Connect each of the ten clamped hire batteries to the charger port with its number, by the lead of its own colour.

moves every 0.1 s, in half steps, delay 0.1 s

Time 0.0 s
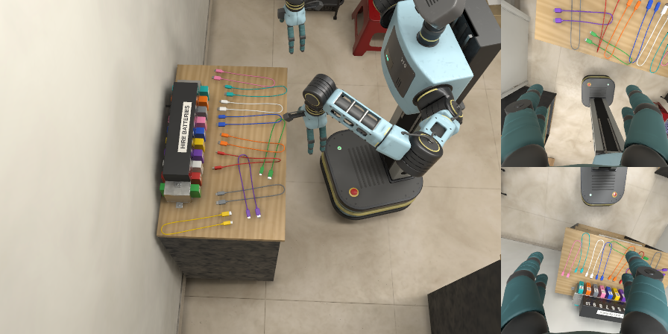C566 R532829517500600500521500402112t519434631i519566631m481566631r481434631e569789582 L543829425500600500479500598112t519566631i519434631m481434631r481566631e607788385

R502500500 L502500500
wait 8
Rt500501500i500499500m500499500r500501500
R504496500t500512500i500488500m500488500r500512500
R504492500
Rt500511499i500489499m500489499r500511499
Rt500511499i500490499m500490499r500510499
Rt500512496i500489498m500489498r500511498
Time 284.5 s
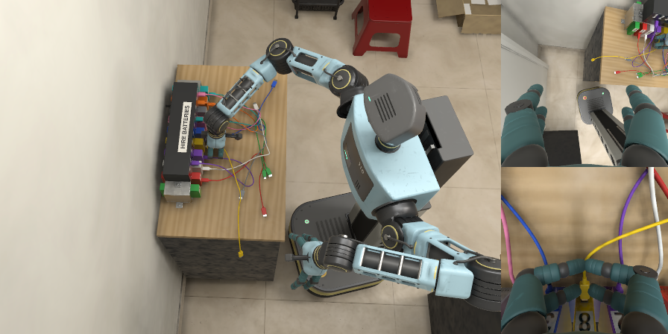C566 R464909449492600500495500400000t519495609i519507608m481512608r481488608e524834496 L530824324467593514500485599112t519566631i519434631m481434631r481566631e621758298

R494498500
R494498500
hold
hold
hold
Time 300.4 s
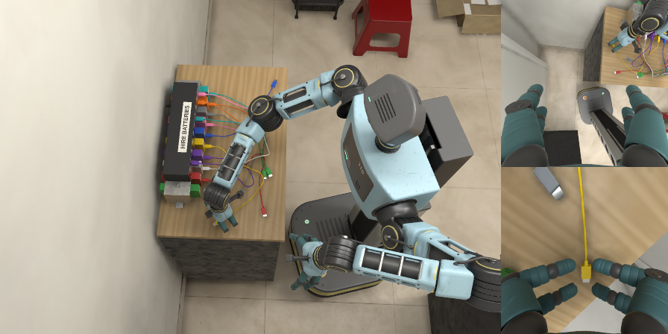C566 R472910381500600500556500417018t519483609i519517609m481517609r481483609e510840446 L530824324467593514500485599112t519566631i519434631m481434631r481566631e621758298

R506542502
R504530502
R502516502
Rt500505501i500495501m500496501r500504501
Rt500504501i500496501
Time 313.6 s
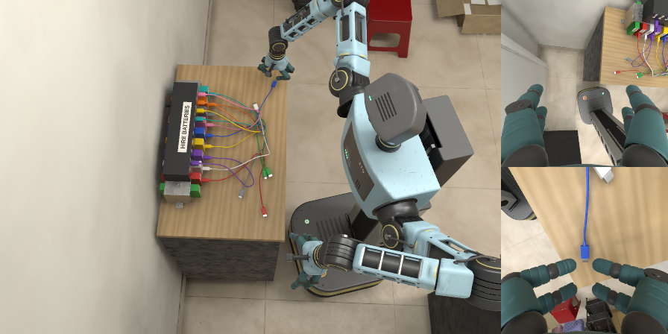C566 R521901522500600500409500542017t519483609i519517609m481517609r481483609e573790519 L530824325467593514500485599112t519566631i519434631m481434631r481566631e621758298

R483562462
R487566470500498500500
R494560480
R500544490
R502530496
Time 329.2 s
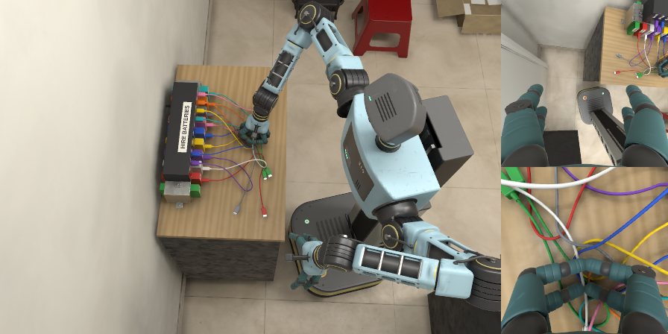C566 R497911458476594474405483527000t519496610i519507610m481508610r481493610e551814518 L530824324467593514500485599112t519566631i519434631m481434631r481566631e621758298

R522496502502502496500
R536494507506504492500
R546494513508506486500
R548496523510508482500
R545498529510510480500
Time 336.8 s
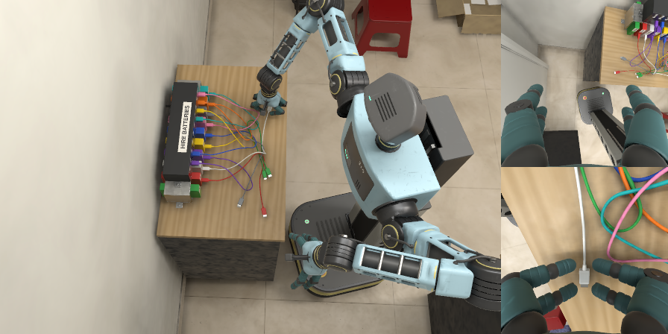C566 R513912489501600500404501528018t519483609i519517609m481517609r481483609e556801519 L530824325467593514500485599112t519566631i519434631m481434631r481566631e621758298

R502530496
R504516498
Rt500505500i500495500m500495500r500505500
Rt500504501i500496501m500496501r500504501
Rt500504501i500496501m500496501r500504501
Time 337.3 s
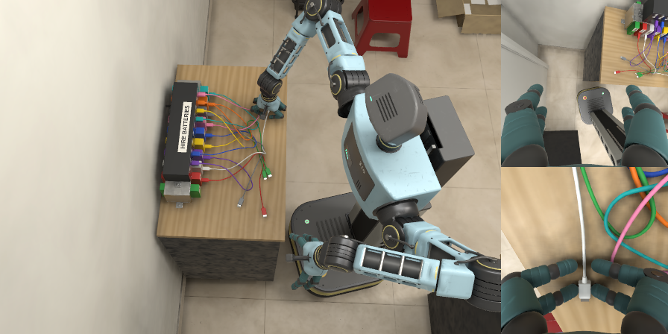C566 R514915488500600500404500529010t519487608i519513608m481514608r481486608e555803519 L530824324467593514500485599112t519566631i519434631m481434631r481566631e621757298

Rt500504501i500496501m500502501r500498501
Rt500504501i500496501
Rt500504501i500496501
Rt500504501i500496501
Rt500504501i500496501
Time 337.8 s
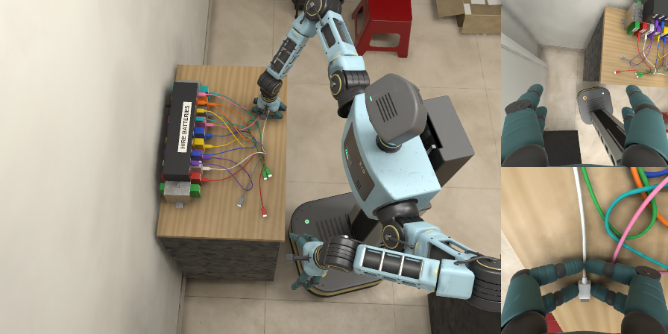C566 R514915488500600500404500529000t519493608i519508608m481515608r481485608e555803519 L530824324467593514500485599112t519566631i519434631m481434631r481566631e621757298

Rt500504501i500496501
Rt500500501i500500501m500500501r500500501
R500510502t500501499i500497498m500497499r500503499
Rt500503498i500495497m500494498r500506498
Rt500504498i500494496m500493497r500506497
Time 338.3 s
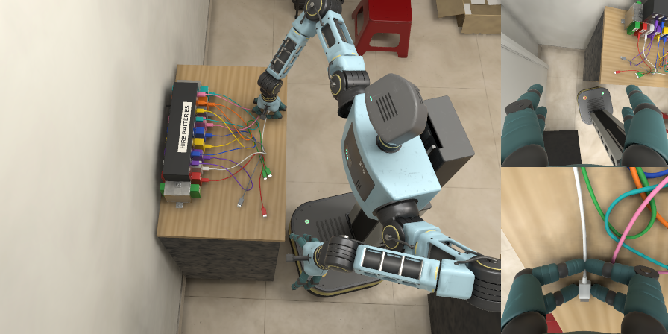C566 R514915488499600500404500529000t519494608i519507608m481514608r481486607e555804519 L530824324467593514500485599112t519566631i519434631m481434631r481566631e621758298

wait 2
R500500502t500504497i500492495m500493496r500507496
R500492502
R500480502
R502468500
R504466498
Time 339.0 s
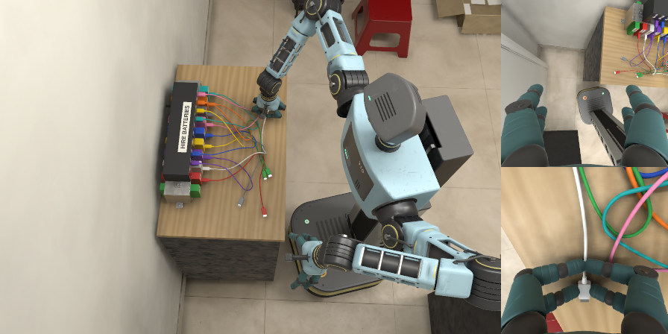C566 R513913489500600500404500529000t519494608i519507608m481513607r481486607e555801519 L529824325467593514500485599112t519566631i519434631m481434631r481566631e621758298

R504470498
R502480498
hold
R500496500
hold
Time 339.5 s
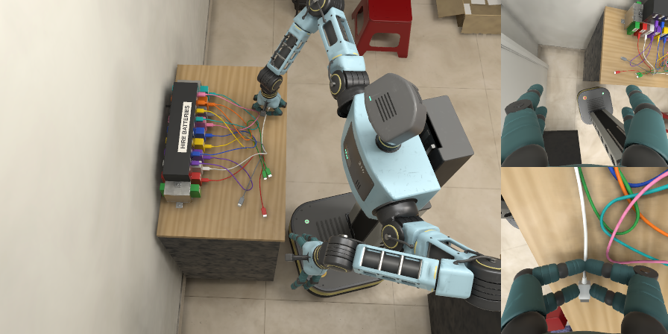C566 R513909488500600500404500529000t519494608i519507608m481513607r481486607e557798519 L530824324467593514500485599112t519566631i519434631m481434631r481566631e621758298

hold
R500484498500498500500
R500468494500492500500
R500444490500478500500
R502426486502464500500
R500412482502450500500
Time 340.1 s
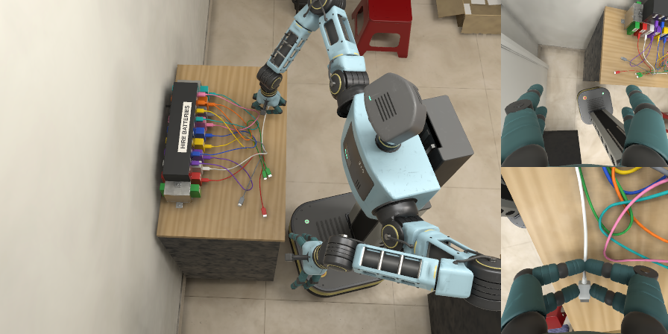C566 R513903487500600500402500521000t519494608i519507608m481513607r481486607e559793518 L530824325467593514500485599112t519566631i519434631m481434631r481566631e621757298

R498406480502440498500
R490410476500432498500e528466493
R481422470500428498500
R463450461500426500500
R445478453500424500500
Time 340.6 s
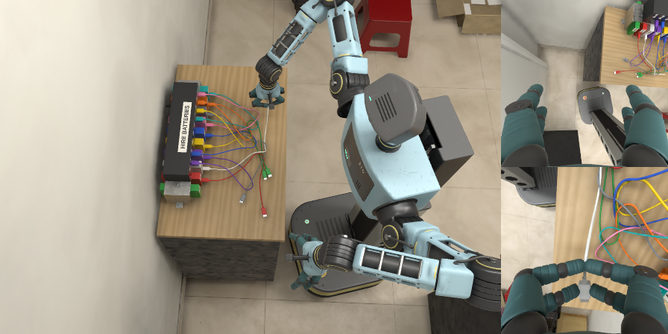C566 R511884482500600501403500475000t519494608i519507608m481513607r481486607e563787517 L530824324467593514500485599112t519566631i519434631m481434631r481566631e621758298

R433498449502424500500
R429504447502422500500
R429504445500424502500
R429502447500424502500
R427504449500426502500
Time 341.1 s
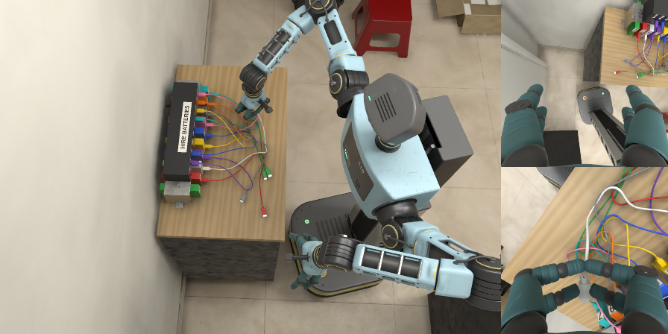C566 R496883472499600502433501426000t519494608i519507608m481513607r481486607e551808518 L530824324467593514500485599112t519566631i519434631m481434631r481566631e621758298

R423506450502426502500
R415508454500430504500
R409510460500434504500
R403516468500444504500e435566441
R402522476502456502500
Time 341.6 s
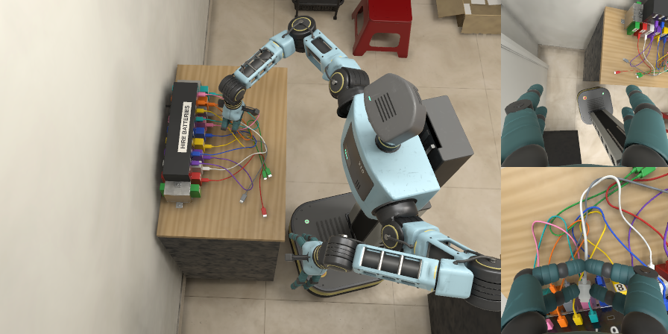C566 R478885462498600500479500402000t519494608i519507608m481513607r481486607e537830508 L530824324467593514500485599112t519566631i519434631m481434631r481566631e621758298

R412524484502474502500
R428526491
R446524497500496504500
R464520499
R480512502
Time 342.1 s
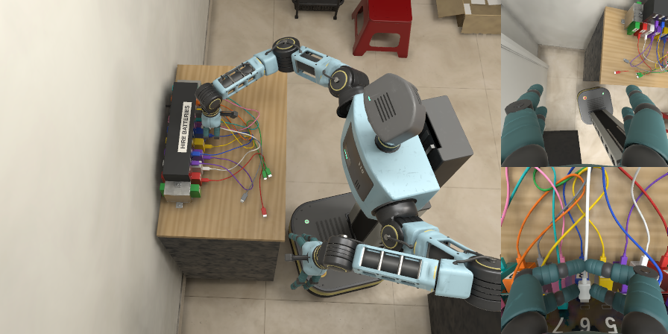C566 R461891459498600500495500400000t519494608i519507608m481513607r481486607e528836498 L530824324467593514500485599112t519566631i519434631m481434631r481566631e621758298

hold
hold
hold
hold
R498498500502500502500t500506496i500490493m500491494r500510494
R494498500m500490494
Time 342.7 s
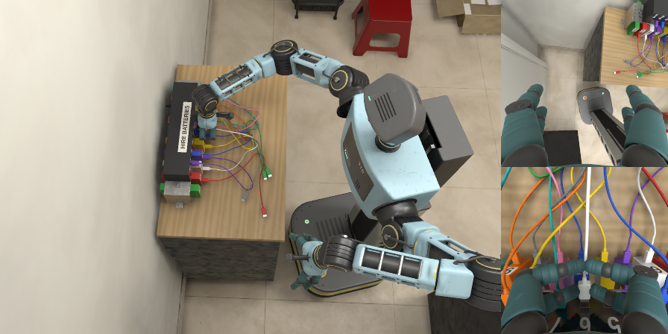C566 R459892459497600500495500400000t519494608i519507608m481513607r481486607e527836497 L530824324467593514500485599112t519566631i519434631m481434631r481566631e621758298

R492498500
R492498502
R492500502t500507495i500490492
R492500502m500490493r500510494
R492500502
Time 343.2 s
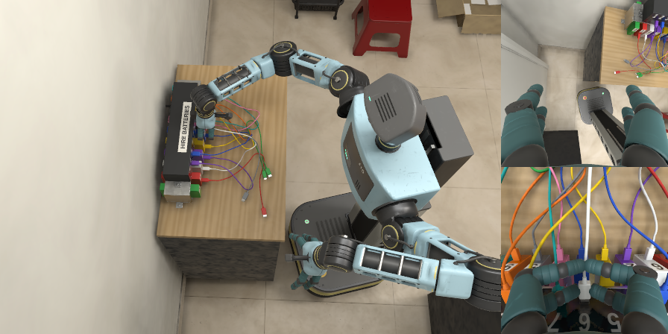C566 R457892459496600501495501400000t519495608i519507608m481513608r481487607e526837496 L530824324467593514500485599112t519566631i519434631m481434631r481566631e621758298

hold
hold
R496500500
hold
hold
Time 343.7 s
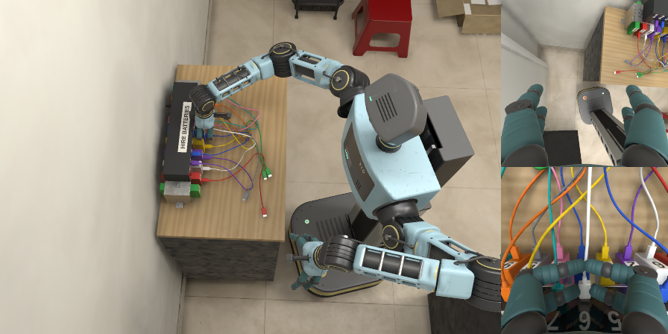C566 R456892459496600501495501400000t519495608i519507608m481513608r481487607e526837495 L530824324467593514500485599112t519566631i519434631m481434631r481566631e621758298

R494500502t500508494i500487490m500487491r500512492
R490502502t500512490i500482483m500482484r500518485
R488502502t500512489i500481482m500481483r500519484
R484502502t500512489m500481483
R484502502
R482502502
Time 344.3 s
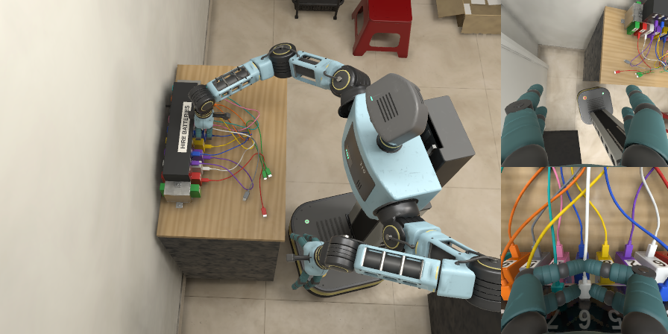C566 R456892459496600501495501400000t519495608i519505607m481513608r481488607e525837495 L531824324466593514500485599112t519566631i519434631m481434631r481566631e621758298

hold
hold
hold
hold
R494502500t500511491i500484485m500482485r500517486
R496502500t500503496i500493493m500489493r500510493
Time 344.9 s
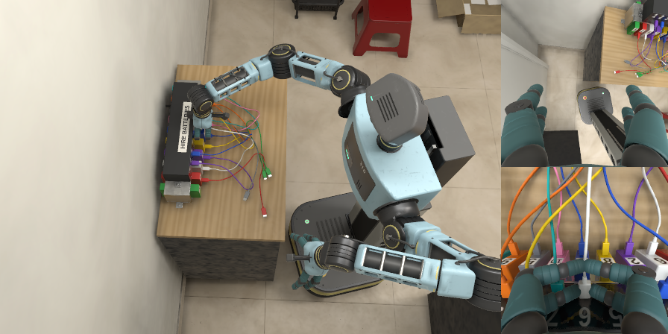C566 R455892459496600501495501400000t519495608i519505607m481513607r481488607e524837494 L530824324467593514500485599112t519566631i519434631m481434631r481566631e621758298

R500500500t500493501i500505500m500499500r500501500
R502500500t500490502i500510502m500502502r500497502
Rt500490502i500511502m500502501
Rm500502501r500498502
R504498502t500498500i500503500r500498502
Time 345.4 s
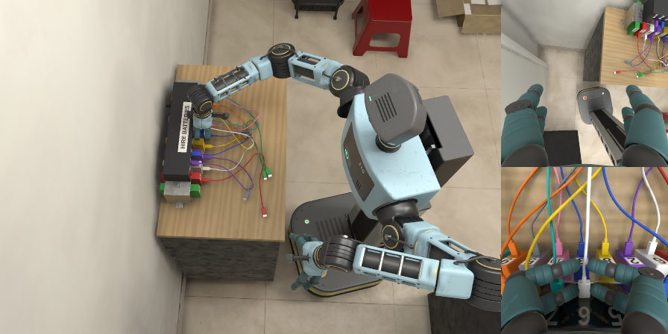C566 R455891459496600501495501400013t519485609i519514609m481515609r481485608e525837495 L530824324467593514500485599112t519566631i519434631m481434631r481566631e621758298

R506494500
R514482500t500501500i500499500m500499500r500498502
R526472495500498500500t500499500i500501500m500501500r500497502
R545462475500490500500r500498500
R559462449500478498500r500499499
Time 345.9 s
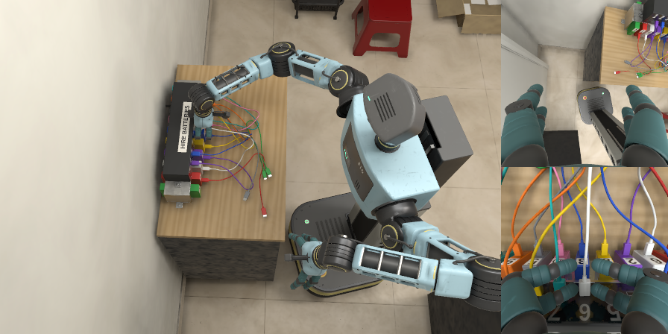C566 R457888459496600501496501400016t519484609i519516609m481516609r481483610e526836497 L529824324467593514500485599112t519566631i519434631m481434631r481566631e621758298

R564472425500464498500r500500499
R562486407500452496500
R560498399500442496500
R556502399500436496500
R556504401500432496500
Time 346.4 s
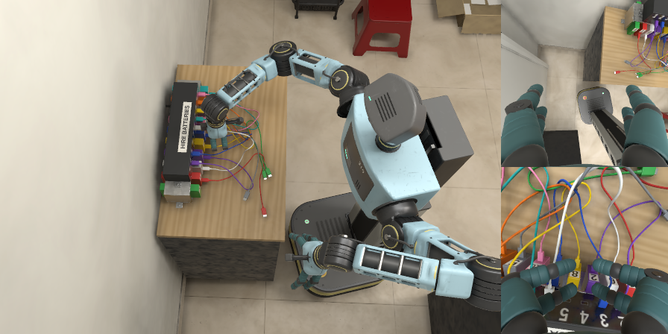C566 R470884442497600501527502404018t519483609i519517609m481517610r481483609e525838494 L530824324467593514500485599112t519566631i519434631m481434631r481566631e621758298

R554504403500430498500
R554508403500430498500
R554512405500432498500
R554524405500434496500
R552538409500436498500
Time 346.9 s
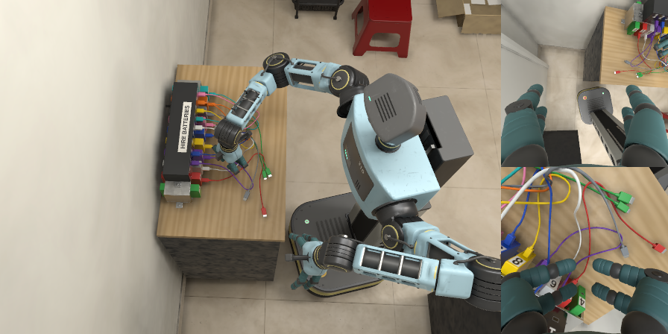C566 R481886420498600500571501430018t519483609i519517609m481517610r481483609e520842484 L530824324467593514500485599112t519566631i519434631m481434631r481566631e621758298

R548552417500442498500
R543560427500452498500
R535556443500466498500
R525544458500480500500
R514524476498490502500
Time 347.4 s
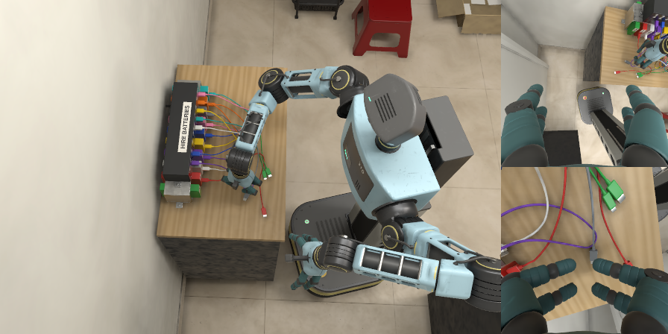C566 R490898404500600501592500460018t519483609i519517609m481517610r481483609e518847474 L530824324467593514500485599112t519566631i519434631m481434631r481566631e621758298

R508510490
hold
R502500502500500500500
hold
hold
R502506498504500498500t500499500i500501500m500502500r500499500
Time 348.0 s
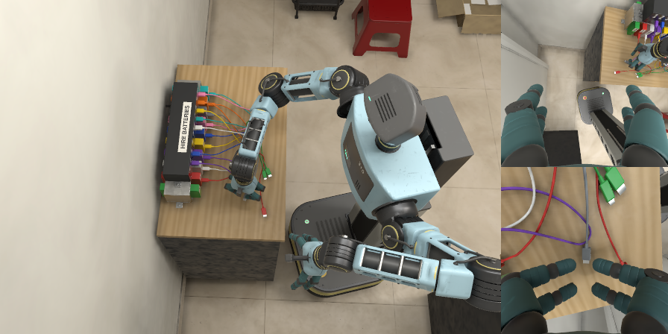C566 R491900402500600501593501463018t519483609i519517609m481517610r481483609e519848473 L530824324467593514500485599112t519566631i519434631m481434631r481566631e621758298

R502512496512500494500
R502520494522502490500i500501500
R500526494530502487500i500501500
R500530494536504485500
R502534494538504485500
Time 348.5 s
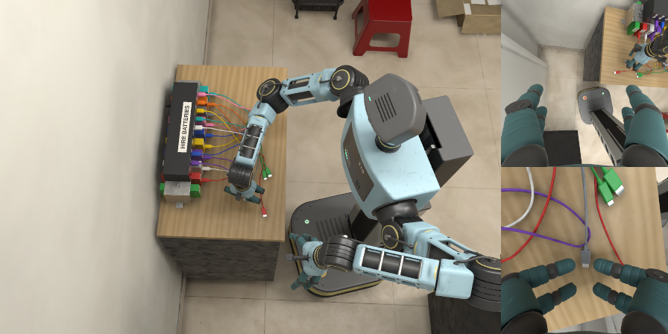C566 R491904401506599514593500462020t519482609i519518609m481519610r481482609e516848462 L530824324467593514500485599112t519566631i519434631m481434631r481566631e621758298

R502538496530502489500
R504540498518500492500
R502536500508500498500
R502528504
R506518512
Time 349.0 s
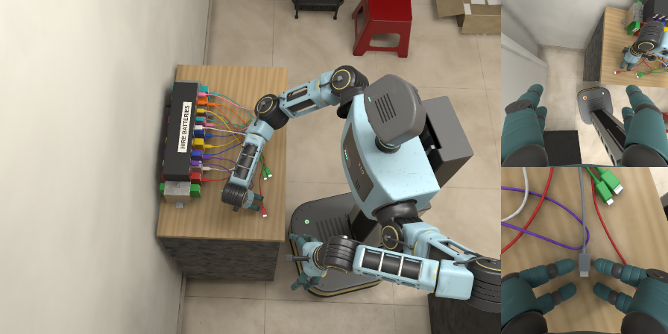C566 R491912401514594531592500461020t519482609i519519609m481519610r481482609e516849452 L530824324467593514500485599112t519566631i519434631m481434631r481566631e621758298

R510508522
R515506532
R517504540r500499501
R517504540
R515504536m500502502r500498502
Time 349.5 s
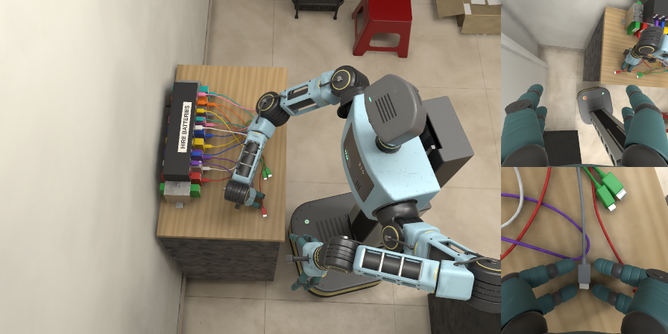C566 R494913405513594530592500461020t519482609i519519609m481517608r481483608e517850459 L530824324467593514500485599112t519566631i519434631m481434631r481566631e621758298

R511506526490500502500
R508508514480500508500
R504510508472500511500m500503503r500497503
R504510506472500511500
R502508506480500508500
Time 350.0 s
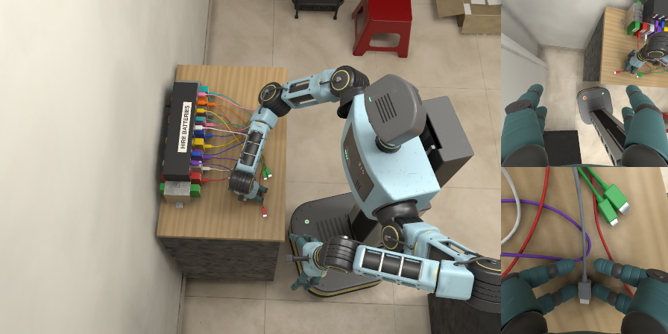C566 R495914408508598519592500461020t519482609i519519609m481517608r481483608e520851470 L530824324467593514500485599112t519566631i519434631m481434631r481566631e621758298

R502506504r500496503
Rm500504503
Rr500496503
hold
Rr500496504
R502506502t500502499i500498499m500499501r500500501
R502510502t500503498i500495497m500496499r500504499
Rt500505497i500493496m500494497r500506497
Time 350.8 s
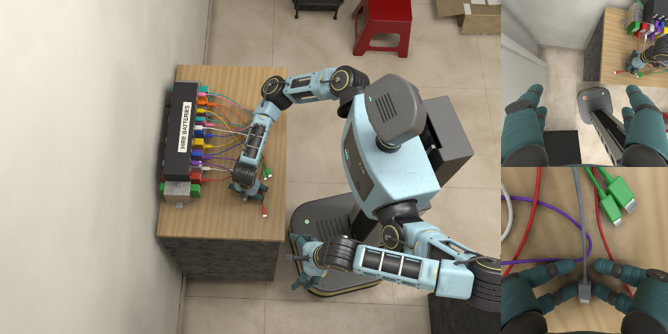C566 R495914408505599512592500461019t519483609i519518609m481517608r481483608e521851472 L530824324467593514500485599112t519566631i519434631m481434631r481566631e621758298

R502510504t500500501i500500501m500500502r500500502
Rt500503502i500497502m500502503r500497503
Rt500503502i500497502r500497503
Rt500505501i500496501
Rt500505500i500495501
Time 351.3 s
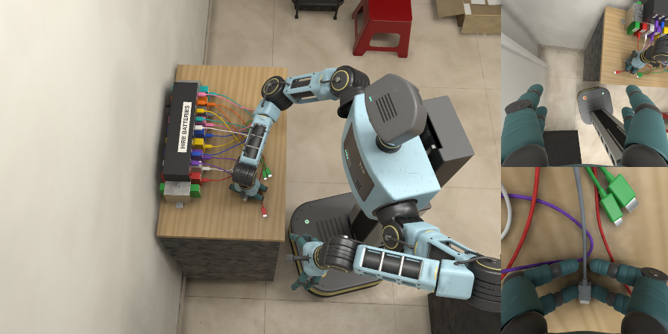C566 R495915408505599512592500461008t519487609i519512609m481515606r481485606e521851472 L530824324467593514500485599112t519566631i519434631m481434631r481566631e621758298

Rt500505500i500495501
Rt500505500i500495500
Rt500502500i500495500
Rt500500499i500494499
Rt500502498i500497497m500500501r500500501
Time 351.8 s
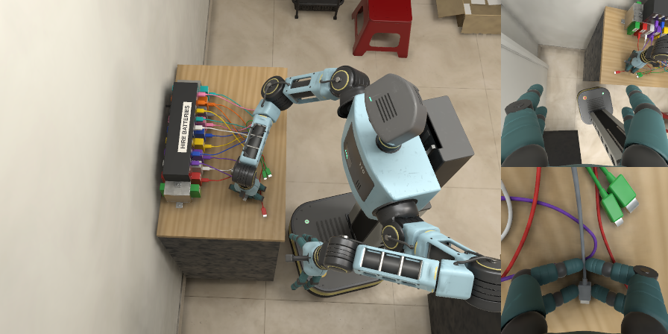C566 R495915408505599512592500461000t519491610i519508610m481515607r481485607e521851472 L530824324467593514500485599112t519566631i519434631m481434631r481566631e621758298

Rt500504497i500496496m500498500r500502500
Rt500506496i500494494m500496498r500505498
Rr500505499
Rm500496499
hold
